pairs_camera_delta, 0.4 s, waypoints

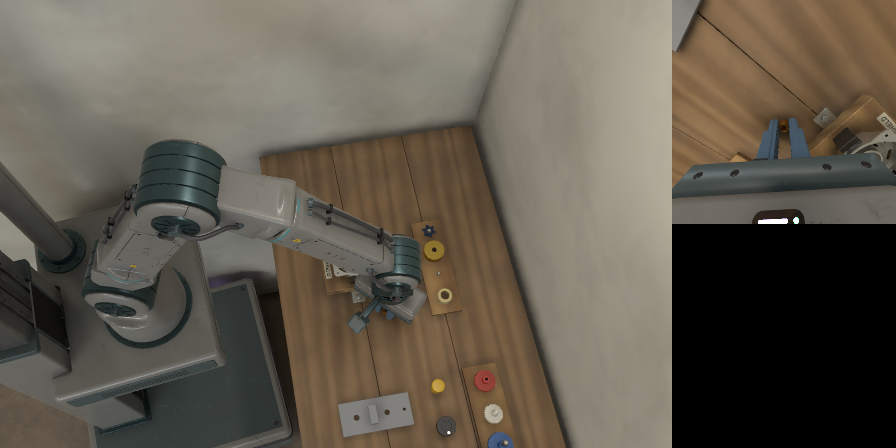R 88 150 1219, -1 41 91, -82 -52 23, 13. Camera 2053, 1 -40 -91

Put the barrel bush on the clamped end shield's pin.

position x=-4 y=-17 z=-26 rotation rx=+0.0 ry=-2.1 rz=-4.6 grip=-13
